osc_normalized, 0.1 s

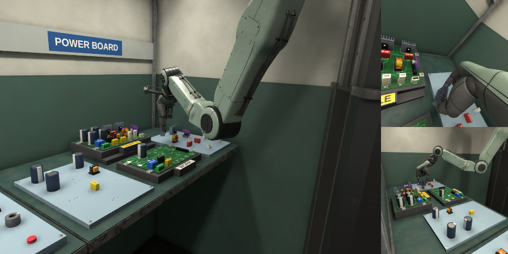R 531 -437 93, 1 -1 -100, 47 -88 1, 25, tips 19 26 148, 20 85 150, 8 54 76, -14 51 68. Camera 93 596 370, 27 -93 -24, -96 -29 4

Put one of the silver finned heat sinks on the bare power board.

[-0.032, 0.061, -0.005, -0.002, -0.001, -0.114, 0.84, 0.000, 0.000, 0.000, 0.000, 0.000, 0.000, 0.000, 0.000, 0.000, 0.000, 0.000, 0.000]
